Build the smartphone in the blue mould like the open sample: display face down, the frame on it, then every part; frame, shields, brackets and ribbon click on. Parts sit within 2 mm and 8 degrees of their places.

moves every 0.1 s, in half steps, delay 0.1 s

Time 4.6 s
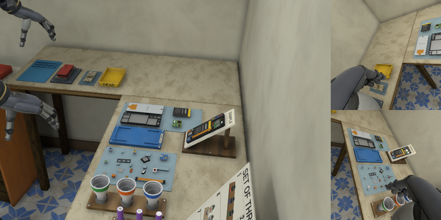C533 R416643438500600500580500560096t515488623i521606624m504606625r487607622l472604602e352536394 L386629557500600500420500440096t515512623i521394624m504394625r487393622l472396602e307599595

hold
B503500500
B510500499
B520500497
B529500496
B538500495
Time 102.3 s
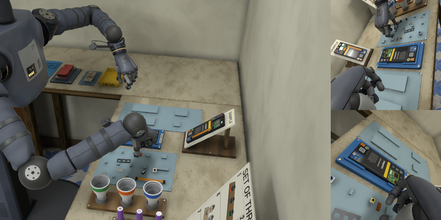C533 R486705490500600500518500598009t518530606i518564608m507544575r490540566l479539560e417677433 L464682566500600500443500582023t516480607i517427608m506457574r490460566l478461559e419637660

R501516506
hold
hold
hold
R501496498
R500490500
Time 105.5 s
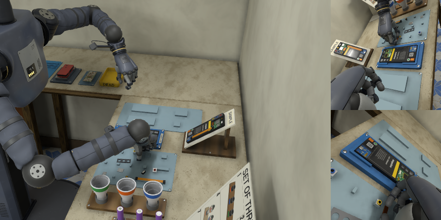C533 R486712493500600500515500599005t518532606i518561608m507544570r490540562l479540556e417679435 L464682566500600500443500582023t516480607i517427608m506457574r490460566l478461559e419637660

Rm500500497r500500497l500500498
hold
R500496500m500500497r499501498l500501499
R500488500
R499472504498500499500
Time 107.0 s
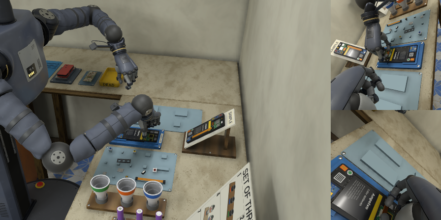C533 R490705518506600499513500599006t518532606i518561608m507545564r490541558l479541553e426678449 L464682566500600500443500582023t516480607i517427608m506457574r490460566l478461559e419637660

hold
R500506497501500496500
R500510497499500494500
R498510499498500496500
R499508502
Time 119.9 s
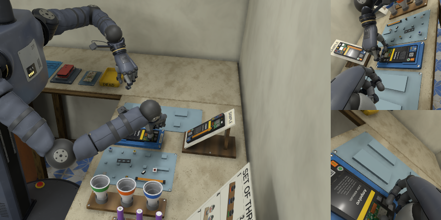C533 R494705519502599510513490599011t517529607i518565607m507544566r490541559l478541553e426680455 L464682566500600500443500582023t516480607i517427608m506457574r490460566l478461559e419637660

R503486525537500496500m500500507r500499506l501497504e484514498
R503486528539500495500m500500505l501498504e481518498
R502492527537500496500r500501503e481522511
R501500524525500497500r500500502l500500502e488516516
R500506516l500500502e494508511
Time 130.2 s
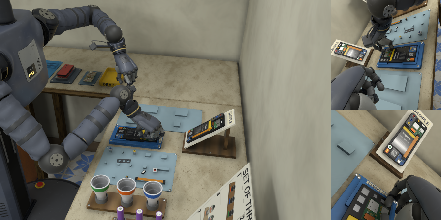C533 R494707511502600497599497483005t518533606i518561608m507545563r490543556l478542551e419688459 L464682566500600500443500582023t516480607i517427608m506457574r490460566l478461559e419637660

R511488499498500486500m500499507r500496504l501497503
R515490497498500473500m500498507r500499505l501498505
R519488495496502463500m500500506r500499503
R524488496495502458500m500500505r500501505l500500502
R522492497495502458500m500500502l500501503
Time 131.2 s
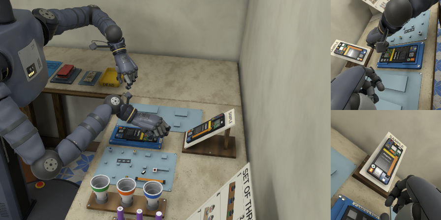C533 R503705509540591492590459483004t518533606i518561608m507543574r490541565l478539559e414690454 L464682566500600500443500582023t516480607i517427608m506457574r490460566l478461559e419637660

R500504503500488500500
R500508500500490500500
R500512500
R500516500
R501520498
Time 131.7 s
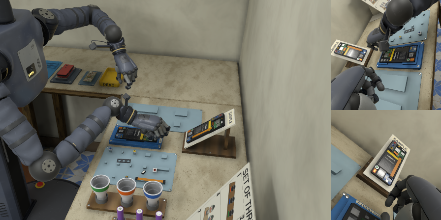C533 R503705510540591495591459488003t517535605i518561608m507543574r490540566l479539560e414690452 L464681566500600500443500582023t516480607i517427608m506457574r490460566l478461559e419637660

hold
Rt501497502
hold
Rt501496502
hold
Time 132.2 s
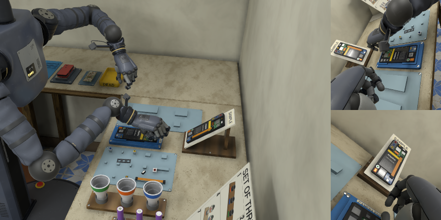C533 R503706510540592495591460488002t517535606i518561608m507543574r490540566l479539560e414690452 L464682566500600500443500582023t516480607i517427608m506457574r490460566l478461559e419637660

Rt500495502
hold
Rt500495503
R500514497
R500508497t501494503
R500496497498498499500
R498482493499494502500
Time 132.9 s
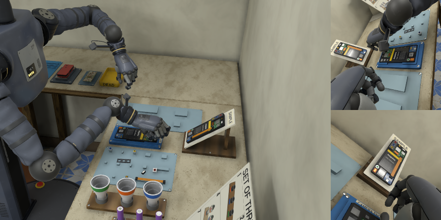C533 R503705510540592495591460489005t518532608i518561608m507543574r490540566l479539560e414690452 L464682566500600500443500582023t516480607i517427608m506457574r490460566l478461559e419637660

R487472472501478506500
R475468447500458510500t499502499e484458394
R466478430499440514500t499504498
R462488425496430518500
R466492430495428519500
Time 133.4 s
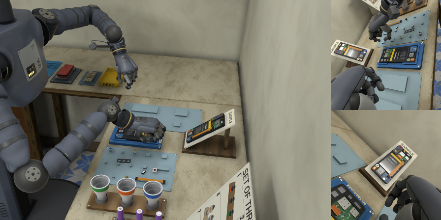C533 R496700497529595508591470528005t517532607i518561608m507543574r490540566l479539560e409677426 L464682566500600500443500582023t516480607i517427608m506457574r490460566l478461559e419637660

R470494438494432518500
R473496441492434517500
R471498439490434515500
R471498437487432513500
R465498434486428512500
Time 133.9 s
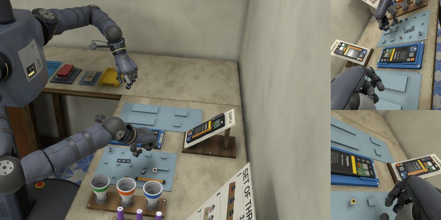C533 R487699480508599509560487579005t517533607i518561608m507543574r490540566l479539560e407657409 L464682566500600500443500582023t516480607i517427608m506457574r490460566l478461559e418637660

R462502429485428509500
R458510424487430507500
R460518431488446506500
R475526455492472504500
R487526477
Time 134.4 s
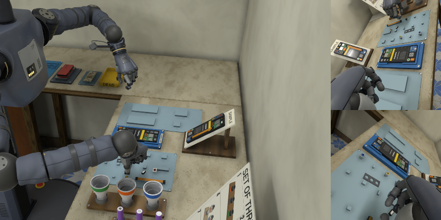C533 R478703463501600500513499599005t517533607i518561608m507543574r490540566l479539560e406653407 L464682566500600500443500582023t516480607i517427608m506457574r490460566l478461559e419637660

hold
R498504499
hold
hold
R496506502
R493514502
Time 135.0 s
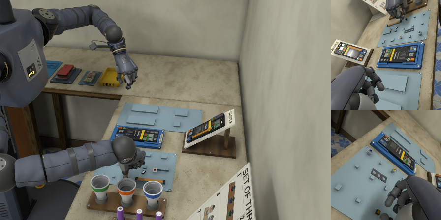C533 R477705462500600500513500599005t517533607i518561608m507543574r490540566l479539560e405654407 L464682566500600500443500582023t516480607i517427608m506457574r490460566l478461559e419637660

R494522501
R497524500
R499518502
R500510500
hold
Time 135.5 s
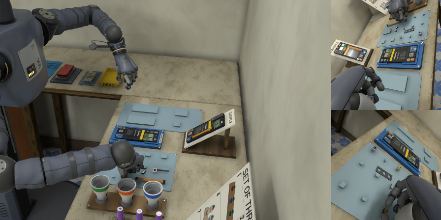C533 R476710462500600500513500599005t517533607i518561608m507543574r490540566l479539560e404656407 L464682566500600500443500582023t516480607i517427608m506457574r490460566l478461559e419637660

hold
Rt500503500i500496500
Ri500495500
Rt500503500i501495500
Rt500503500i501495500
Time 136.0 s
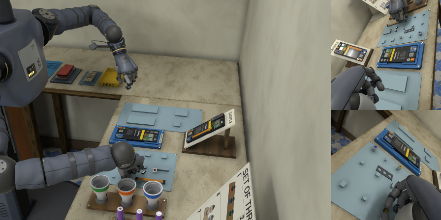C533 R476710462500600500513500599000t517535607i518557608m507543574r490540566l479539560e404656407 L464682566500600500443500582023t516480607i517427608m506457574r490460566l478461559e419637660

Ri501495500
Rt500498499i500499499
Rt500501498i500498498m500500499r500500499l500500499
Rt500502497i500497497m500500497r500500497l500500497
Rt501504498i501496498
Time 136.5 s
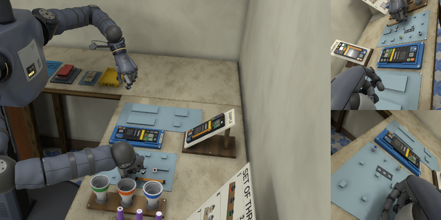C533 R476710462500600500513500599000t517535606i519554608m507543572r490540565l479539559e404656407 L464682566500600500443500582023t516480607i517427608m506457574r490460566l478461559e419637660

Rm500500497r500500497l501500497
Rm500500497r500500497l501501498
Rm500500497l501501498
Rm500500497r500500497l500500498
hold
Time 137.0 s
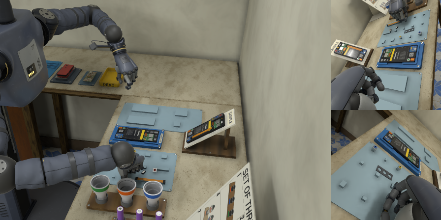C533 R476710462500600500513500599000t518535606i519554607m507543568r490540561l479540555e404656407 L464682566500600500443500582023t516480607i517427608m506457574r490460566l478461559e419637660

R499496502m500500497r500501498l500500498
R499488502
R502474504502500501500
R506460512503500502500m500501499r499501499l500501499
R518454539505502504500
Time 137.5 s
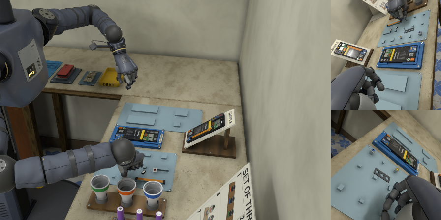C533 R476705463499600501513499599000t518535606i520554607m507544565r490541558l479540553e405655407 L464682566500600500443500582023t516480607i517427608m506457574r490460566l478461559e419637660

R530456569508502506500
R539472589509502507500
R543488600511504509500
R544498603513504510500
R545500604513504510500e565510569
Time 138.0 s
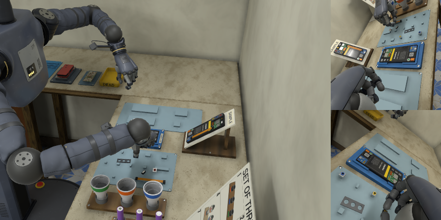C533 R486698487492599510516491598000t518535606i520554607m507544564r490542558l478541552e421658420 L464682566500600500443500582023t516480607i517427608m506457574r490460566l478461559e419637660

R544500606511504509500
R545500604511504506500
R542510599509502505500
R536520590506502505500
R524528560
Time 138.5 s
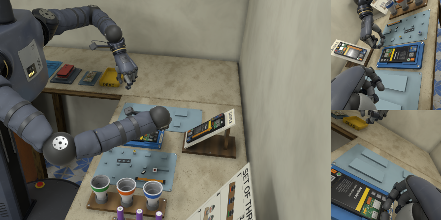C533 R497701515484597519519484597000t518535606i520554607m507544564r490542558l478541552e435660442 L464682566500600500443500582023t516480607i517427608m506457574r490460566l478461559e419637660

R512528530
R504518508501500498500
R500506500
hold
hold
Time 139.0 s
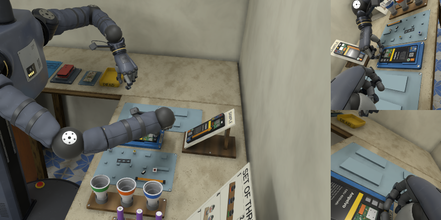C533 R499704519484597520519483597000t518535606i520554607m507544564r490542558l478541552e437662447 L464682566500600500443500582023t516480607i517427608m506457574r490460566l478461559e419637660

R500506500499502502500
R498512499500504503500
R498512499500504503500
R500508500
R500504500
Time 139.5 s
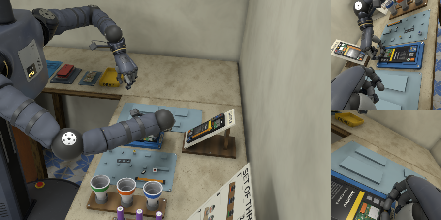C533 R499707519483597520522484596000t518535606i520554607m507544564r490542558l478541552e436663447 L464682566500600500443500582023t516480607i517427608m506457574r490460566l478461559e419637660

R500504500
R501502498
hold
R502500497
R502500497497500498500
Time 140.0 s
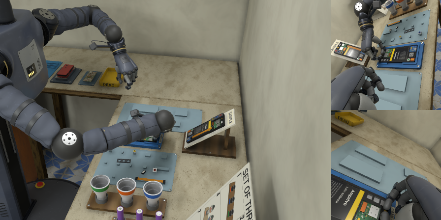C533 R499707518483597520522484596000t518535606i520554607m507544564r490542558l478541552e436663447 L464682566500600500443500582023t516480607i517427608m506457574r490460566l478461559e419637660

R500500500487500490500
R497500500478500483500e502480481
R496502502473500479500
R496502505473500479500
R498502503483500486500
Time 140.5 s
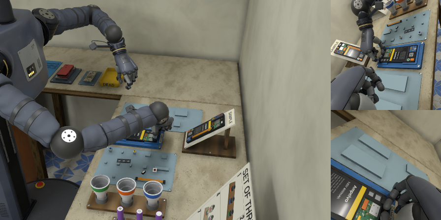C533 R499708518498600501520499598000t518535606i520554607m507544564r490542558l478541552e437659444 L464682566500600500443500582023t516480607i517427608m506457574r490460566l478461559e419637660

R499502502t500503499i500498499
Rt500501500i500499500
Rt500499500i500501500
Rt500498500i500503500
Rt500496500i500504500
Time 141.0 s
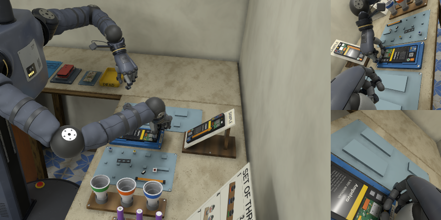C533 R499708518500600498520501598000t518534606i520554607m507544564r490542558l478541552e437658444 L464682566500600500443500582023t516480607i517427608m506457574r490460566l478461559e419637660

Rt500498500
Ri500503501
Rt500501500
hold
Ri499502501
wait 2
R500496500
R500490497500502500500
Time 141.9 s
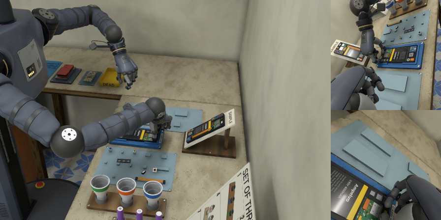C533 R499708518500600499520501598004t518533606i519558608m507544564r490542558l478541552e437658444 L464682566500600500443500582023t516480607i517427608m506457574r490460566l478461559e419637660

R499478492500512500500i500502500m500500502r500500501l500500501
R496468482500526500500m500499505r500499504l500500503
R492468461500544500500m500500506r500499504
R489476443500560500500m500500506r500500504l500500503
R485486438500568500500m500500505r500501503l501498503
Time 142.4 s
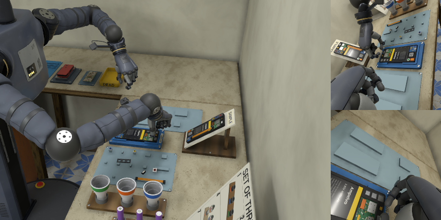C533 R498701512500600498544502590004t518533606i519561608m507544570r490541562l478541555e432656433 L464682566500600500443500582023t516480607i517427608m506457574r490460566l478461559e419637660

R486492440503570500500i499500500r500500502l501498503
R486498446503572500500r500500502l501499503
R488500447500572500500
R490500449500570500500r500500501e479504478
R488500447500570500500m499500501r500499501
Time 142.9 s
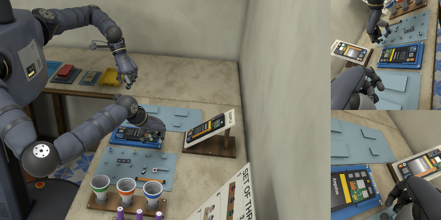C533 R495700496500600500590500543004t518533606i518561608m507544573r490541565l479539559e423657422 L464682566500600500443500582023t516480607i517427608m506457574r490460566l478461559e419637660

R488500447500572500500
R489500446500572500500
R489502443500570500500
R486506440500570500500
R485512435499568502500e493510499
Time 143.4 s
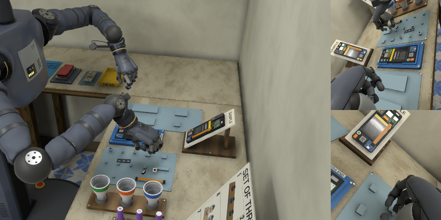C533 R492700481501600500598500479004t518533606i518561608m506543574r490540566l479539559e419661421 L464682566500600500443500582023t516480607i517427608m506457574r490460566l478461559e419637660

R485520435499560502500
R490528451499536502500
R494530472
R497520490
hold
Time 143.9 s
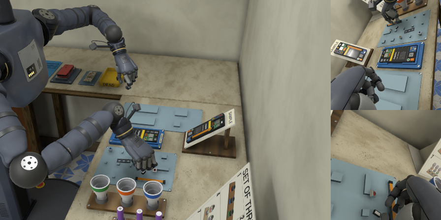C533 R489706468500600500584500446004t518533606i518561608m506544574r490540566l479539559e416663419 L464682566500600500443500582023t516480607i517427608m506457574r490460566l478461559e419637660

hold
R500500500
R500502500
R500508503
R502514507
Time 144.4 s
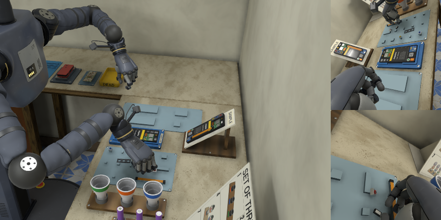C533 R489707469500600500584500446004t518533606i518561608m506543574r490540566l479539559e416664420 L464682566500600500443500582023t516480607i517427608m506457574r490460566l478461559e419637660

R503520505
R502524501501500498500
R500518500
R500508500
R500502500
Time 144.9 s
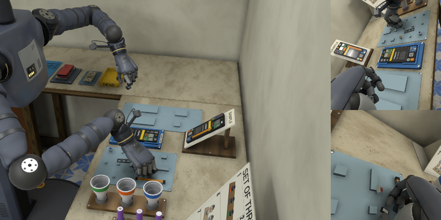C533 R489712470501600500584500447004t518533606i518561608m506543574r490540566l479539559e415666421 L464682566500600500443500582023t516480607i517427608m506457574r490460566l478461559e419637660

hold
Rt500504500i501496500
R500500500t500505500i501495500
Ri501495500
Ri500495500
Rt500497500i500499500
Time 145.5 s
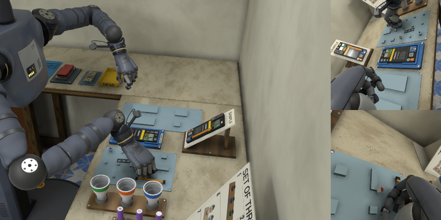C533 R489712470501600500584500447000t518537606i519557608m506543574r490540566l479539559e415666421 L464682566500600500443500582023t516480607i517427608m506457574r490460566l478461559e419637660

Rt500499499i500498498m500500499r500500499l500500499
Rt500501498i500497497m501500497r500500497l500500497
Rt500504498i500496498
Rm500500497r500500497
Rm500500497r500500497l501501498
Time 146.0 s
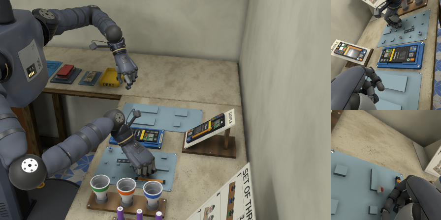C533 R489712470501600500584500447000t518536606i519555607m507544571r490540563l478539557e415666421 L464682566500600500443500582023t516480607i517427608m506457574r490460566l478461559e419637660

Rm500500497l501501498
Rm500500497r500500497l501501498
R500496500m500500497r500501497l500500498
R500490500
R500476503501498498500i501496498m500501498l500501498
